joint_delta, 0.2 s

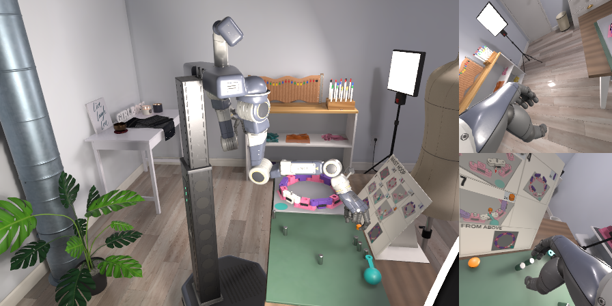R joints -20 13 63 92 -28 -66 29, 389 -480 110, -1 1 -100, 33 -94 -1, 44, tips 15 17 124, 24 76 126, 6 76 125, -10 40 66, -21 39 60. L joints 33 13 39 109 26 -103 -59, 303 471 212, 0 0 -100, -100 -8 0, 49, tips 15 -15 124, 21 -79 125, 4 -79 125, -12 -79 122, -28 -81 109. Torso joints 693. Base. Camera -400 -1278 849, 31 87 -38, 94 -35 -4

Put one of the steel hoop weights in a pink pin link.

R661562493443581571267501t500500500i499500500m499500501r500500499l500500500 L500500500501500500500501t500501500i500500500m500500500r500500500l500500500 B500500500
